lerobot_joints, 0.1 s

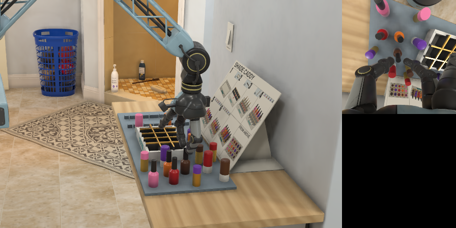R joints 46 42 26 96 -19 48 -107, 680 -308 108, -1 7 -100, -7 100 7, 23, tips 0 -24 175, 30 124 157, 0 22 178, -30 125 157. Torso joints 546. Camera 105 -1649 738, 34 88 -34, 94 -35 4
{"j1.pos": 46.4, "j2.pos": 42.4, "j3.pos": 26.4, "j4.pos": 96.2, "j5.pos": -19.2, "j6.pos": 48.3, "j7.pos": -106.5, "grip.pos": 15, "thumb_x.pos": 0.0, "thumb_y.pos": -24.2, "thumb_z.pos": 175.3, "index_x.pos": 30.3, "index_y.pos": 124.4, "index_z.pos": 157.3, "middle_x.pos": 0.0, "middle_y.pos": 21.8, "middle_z.pos": 177.9, "ring_x.pos": -30.3, "ring_y.pos": 124.8, "ring_z.pos": 156.7, "t1.pos": 546.4}

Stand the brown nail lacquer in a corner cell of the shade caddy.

{"j1.pos": 46.2, "j2.pos": 43.2, "j3.pos": 26.0, "j4.pos": 96.4, "j5.pos": -19.6, "j6.pos": 47.3, "j7.pos": -106.4, "grip.pos": 9, "thumb_x.pos": 0.0, "thumb_y.pos": -20.2, "thumb_z.pos": 175.3, "index_x.pos": 30.3, "index_y.pos": 124.5, "index_z.pos": 157.6, "middle_x.pos": 0.0, "middle_y.pos": 16.8, "middle_z.pos": 177.9, "ring_x.pos": -30.3, "ring_y.pos": 123.8, "ring_z.pos": 157.4, "t1.pos": 546.5}
